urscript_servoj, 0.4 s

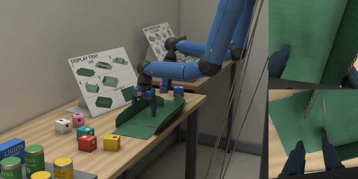R joints -14 -3 105 6 -96 21, 422 -110 91, 8 12 -99, 10 99 13, 35. L joints -15 9 78 9 -81 -84, 484 68 21, 7 -18 -98, 99 -13 9, 90. Torso joints 782. Base. Camera -61 1821 653, 31 -91 -27, -95 -32 0
servoj([-0.2380, -0.0518, 1.8294, 0.1013, -1.6714, 0.3594]) # right
rq_move(161) # right
servoj([-0.2681, 0.1522, 1.3626, 0.1557, -1.4071, -1.4586]) # left
rq_move(11) # left
set_torso([0.782])
set_base([0.000, 0.000, 0.0000])

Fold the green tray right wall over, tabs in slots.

servoj([-0.0721, -0.0864, 1.7704, 0.1019, -1.6675, 0.1934]) # right
rq_move(91) # right
servoj([-0.2670, 0.1311, 1.3411, 0.1602, -1.3271, -1.4741]) # left
set_torso([0.781])
set_base([0.000, 0.000, -0.0001])
